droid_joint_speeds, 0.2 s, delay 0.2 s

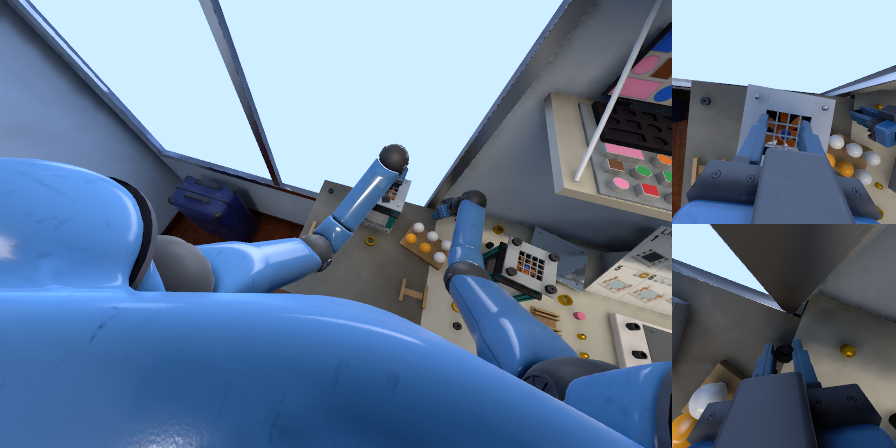R joints 10 29 53 11 -69 -41, 650 -274 38, 26 14 -96, 47 -88 0, 26. L joints -27 27 88 -9 -91 18, 622 -25 226, 43 -5 -90, -12 -99 0, 45. Torso joints 766. Base. Camera 91 16 871, 43 12 -89, 28 -96 0

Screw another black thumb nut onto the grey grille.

[-0.17, -0.38, 1.11, -0.07, -0.70, 0.32, 0.99, 0.42, -0.15, 0.27, 0.21, -0.17, -0.44, 0.57, 0.000, 0.000, 0.000, 0.00]
